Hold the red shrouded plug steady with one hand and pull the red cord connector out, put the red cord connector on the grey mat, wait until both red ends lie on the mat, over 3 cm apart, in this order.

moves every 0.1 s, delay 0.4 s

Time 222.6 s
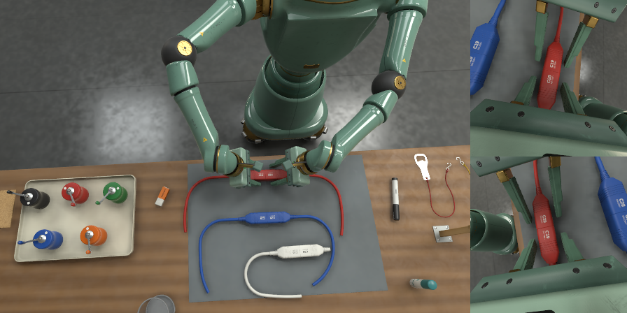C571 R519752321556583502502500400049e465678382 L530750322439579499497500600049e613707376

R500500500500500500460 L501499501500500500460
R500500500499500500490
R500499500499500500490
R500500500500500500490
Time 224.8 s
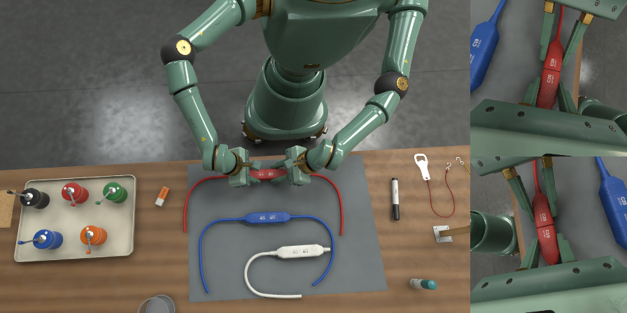C571 R519752321557582501502500400033e464678383 L531750322438578497496500600034e615708375

R495500497500495502500e505501496 L505499498501506499500
R496500499500502502500 L505499500500498499500
R496499502499504501500 L505499502500496499500
L504499501
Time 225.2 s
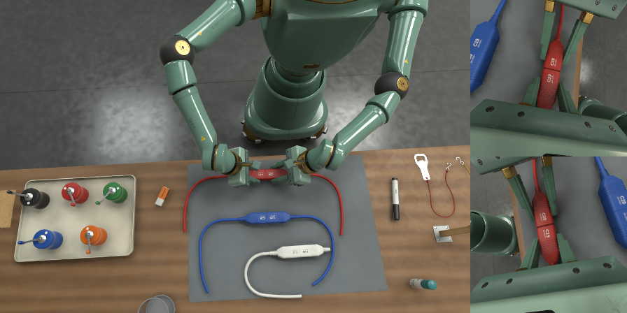C571 R519752321557582502503500400033e464679383 L531750322438578498498500600034e616708375

hold
hold
R493500499500505502500 L504499500500495499500
R491500500500507501500 L504499500500493499500
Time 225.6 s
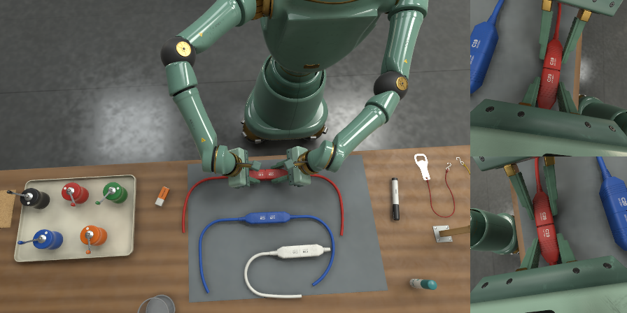C571 R519752321557582502503500400033e464679383 L531750322438579499498500600034e615707375

R491500499499500501500 L504499499500502499500
R491500497499492502500 L505499497500509499500
R491500497500499502500 L506499498500502499500
R493500500500508502500 L506499500500492499500
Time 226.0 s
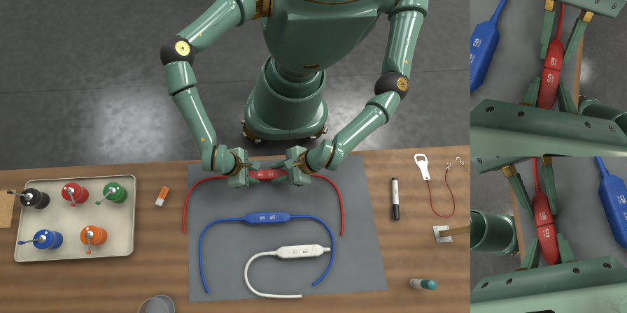C571 R518752321557582501501501400033e464679383 L531750322438579497495500600034e616708375

R493500501499502502500 L506499501500498499500
R493499498499494502500 L506499499500507498500
R493500498500499502500 L506499498500502498500
R493500500500508502500 L506499500500493499500
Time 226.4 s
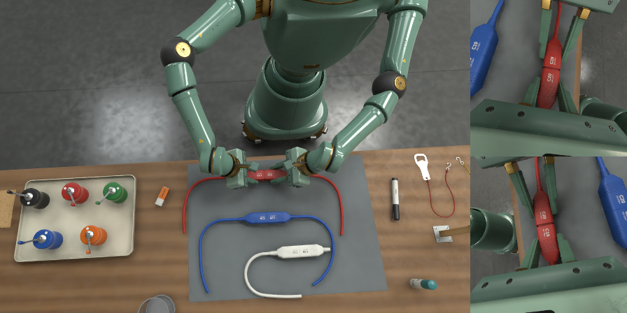C571 R517752321557582502503500400033e464679383 L531750322438578498498500600034e614707376

R493499501500503502500 L506499501500498499500
R493499498499493501500 L505499499500508499500
R493500497499495501500 L505500497500506498500
R494500499500503502500 L505500499500498499500
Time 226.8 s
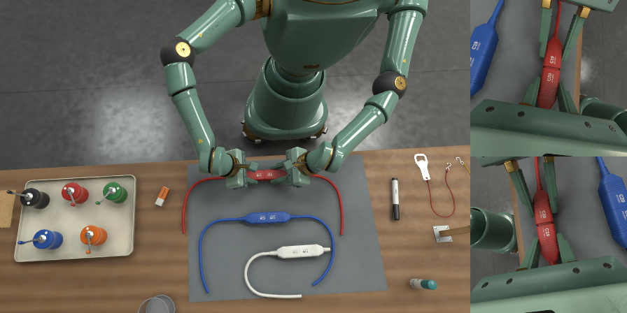C571 R517752321557582502503500400033e464679383 L531750322438579498498500600034e614707376

L506499501500496499500
L505499501
R496499499499501501500
R496499500
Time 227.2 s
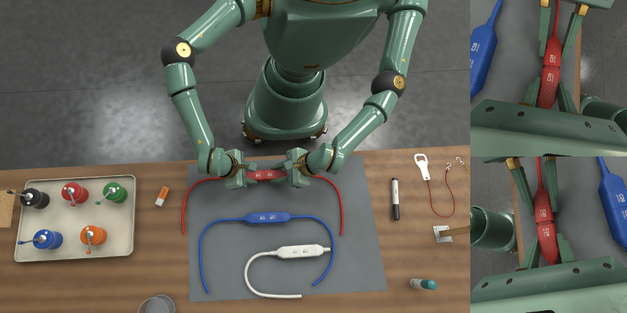C571 R516752321557582503505500400033e464679382 L531750321438579500501500600034e613706376

hold
L504499500500499499500
R493499500500505501500 L504499500500495499500
R491499500500507501500 L504499500501494499500
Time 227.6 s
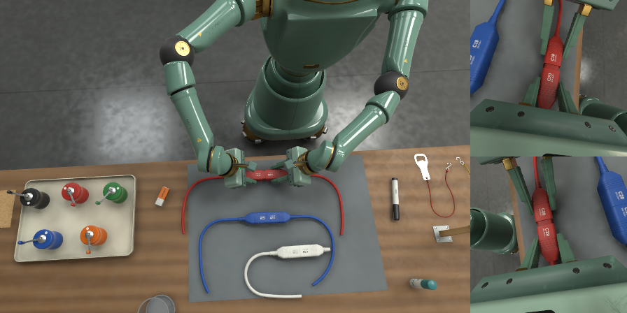C571 R516752321557582502503500400033e464679383 L531750322438578499498500600034e615707375

R490499499500499502500 L504499499500502499500
R492499497499490502500 L504499499500510499500
R497500499500497500500 L501499500500503499500
R497500502500509500500 L500500502500492500500
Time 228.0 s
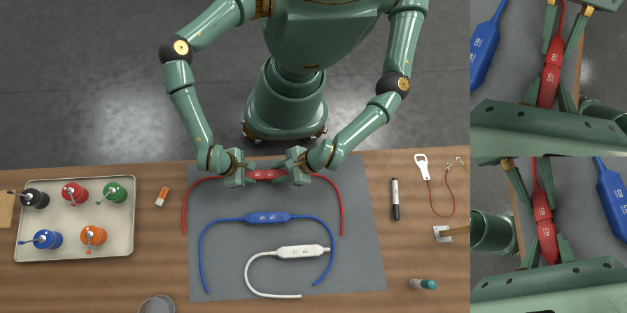C571 R515752321557582500499500400033e463679384 L531750322438578496494500600034e616707375

R496499502499505501500e496495504 L500499502500496500500
R495499500500494500500e506497496 L500499500500505500500
R492499498500494500500e504500497 L499499499500505500500
R488498500500500500500 L500500501500500500500
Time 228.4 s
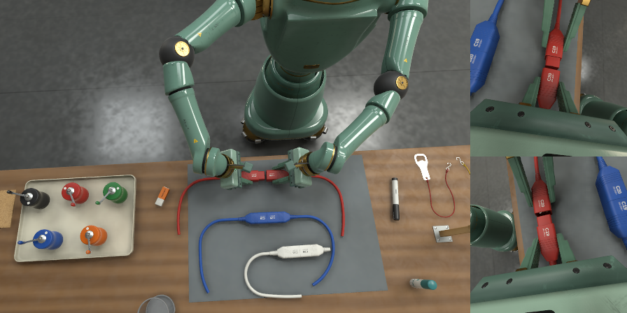C571 R513752320556583502502500400033e463679383 L532750321439579499498500600034e615706375

R485495498 L500499502500498500500
R485493494500501500500
R487496492
R490500493
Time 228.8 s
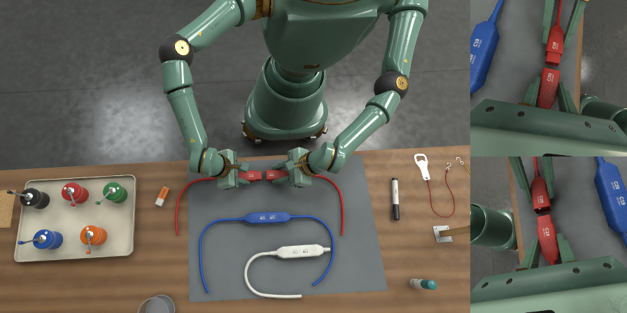C571 R510752320556583502504500400033e463678384 L532750321439579500499500600034e615706375

R493503495
R496505498
R499503499
R500501500
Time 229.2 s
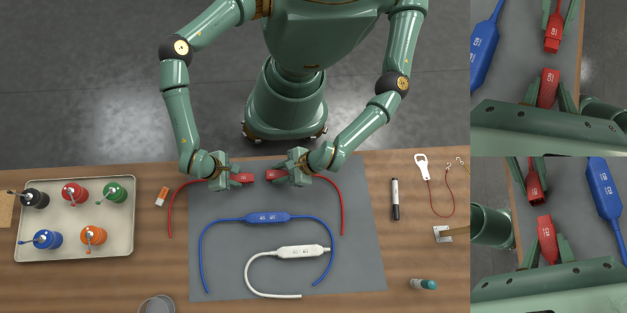C571 R504750318556583502503500400033e463679384 L532750322439579499498500600034e616707375

hold
hold
R500500501500500501515
R500500501500500501513
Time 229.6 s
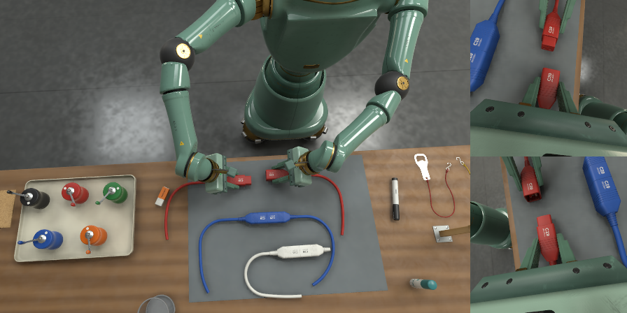C571 R502752317556583502503500400033e464680383 L532750322439579499498500600034e616707375

hold
hold
R500496500 L501499501500500500514
R499491501 L501499501500500500513
R496481502 L501495500
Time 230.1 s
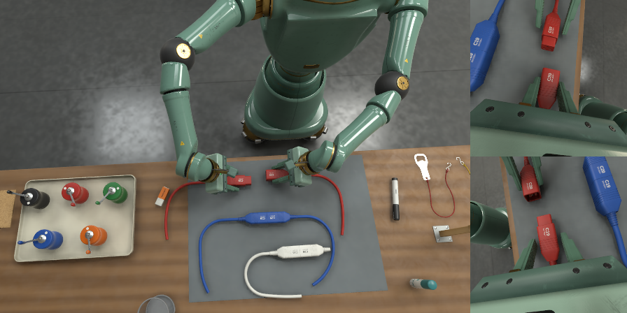C571 R502752317556583502503500400047e464680383 L532750322439579499498500600034e616707375

R492470503 L502488500
R489462505500501500529 L506475503499500500529
R487461508 L512460506
R486463511 L517451510500500500500
